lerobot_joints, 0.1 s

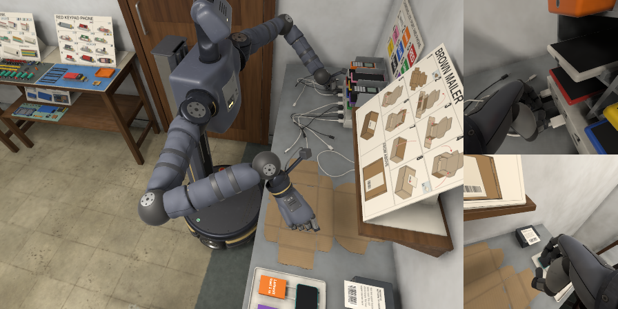R joints 64 84 -50 123 -119 80 -91, 498 -399 1049, 24 24 -94, 71 -71 0, 13, tips 17 28 106, 17 67 108, 6 43 74, -10 40 66, -22 39 60. L joints 80 71 -116 96 -147 70 -20, 511 542 790, 46 6 -89, 14 -99 0, 0, tips 17 -34 107, 19 -54 108, 6 -43 74, -10 -40 66, -21 -39 60. Torso joints 664. Base. Camera 470 -806 1804, -27 58 -77, 93 35 -6
{"right_j1.pos": 63.7, "right_j2.pos": 84.4, "right_j3.pos": -50.1, "right_j4.pos": 122.6, "right_j5.pos": -119.5, "right_j6.pos": 80.2, "right_j7.pos": -91.3, "right_grip.pos": 13, "right_thumb_x.pos": 17.1, "right_thumb_y.pos": 27.5, "right_thumb_z.pos": 106.1, "right_index_x.pos": 17.3, "right_index_y.pos": 66.9, "right_index_z.pos": 108.0, "right_middle_x.pos": 6.4, "right_middle_y.pos": 43.4, "right_middle_z.pos": 73.9, "right_ring_x.pos": -10.3, "right_ring_y.pos": 39.9, "right_ring_z.pos": 66.1, "right_little_x.pos": -21.7, "right_little_y.pos": 38.6, "right_little_z.pos": 59.9, "left_j1.pos": 80.3, "left_j2.pos": 70.6, "left_j3.pos": -116.5, "left_j4.pos": 96.3, "left_j5.pos": -147.0, "left_j6.pos": 69.5, "left_j7.pos": -19.7, "left_grip.pos": 0, "left_thumb_x.pos": 17.4, "left_thumb_y.pos": -33.7, "left_thumb_z.pos": 106.8, "left_index_x.pos": 18.7, "left_index_y.pos": -54.3, "left_index_z.pos": 108.5, "left_middle_x.pos": 6.5, "left_middle_y.pos": -43.3, "left_middle_z.pos": 74.0, "left_ring_x.pos": -9.9, "left_ring_y.pos": -39.8, "left_ring_z.pos": 65.5, "left_little_x.pos": -21.3, "left_little_y.pos": -38.7, "left_little_z.pos": 59.7, "t1.pos": 664.3, "forward.pos": 0.0, "left.pos": 0.0, "turn_left.pos": 0.0}

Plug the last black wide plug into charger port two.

{"right_j1.pos": 63.7, "right_j2.pos": 84.0, "right_j3.pos": -50.2, "right_j4.pos": 122.2, "right_j5.pos": -119.7, "right_j6.pos": 80.3, "right_j7.pos": -91.5, "right_grip.pos": 14, "right_thumb_x.pos": 17.2, "right_thumb_y.pos": 27.0, "right_thumb_z.pos": 105.8, "right_index_x.pos": 17.3, "right_index_y.pos": 67.6, "right_index_z.pos": 107.2, "right_middle_x.pos": 6.4, "right_middle_y.pos": 43.5, "right_middle_z.pos": 74.1, "right_ring_x.pos": -10.4, "right_ring_y.pos": 39.9, "right_ring_z.pos": 66.0, "right_little_x.pos": -21.4, "right_little_y.pos": 38.6, "right_little_z.pos": 60.0, "left_j1.pos": 80.4, "left_j2.pos": 69.1, "left_j3.pos": -116.0, "left_j4.pos": 94.4, "left_j5.pos": -146.3, "left_j6.pos": 69.0, "left_j7.pos": -20.3, "left_grip.pos": 0, "left_thumb_x.pos": 20.0, "left_thumb_y.pos": -54.2, "left_thumb_z.pos": 94.4, "left_index_x.pos": 22.9, "left_index_y.pos": -36.2, "left_index_z.pos": 95.0, "left_middle_x.pos": 6.4, "left_middle_y.pos": -43.2, "left_middle_z.pos": 71.5, "left_ring_x.pos": -9.9, "left_ring_y.pos": -40.2, "left_ring_z.pos": 63.1, "left_little_x.pos": -20.8, "left_little_y.pos": -39.2, "left_little_z.pos": 57.3, "t1.pos": 664.4, "forward.pos": -0.1, "left.pos": 0.0, "turn_left.pos": 0.0}
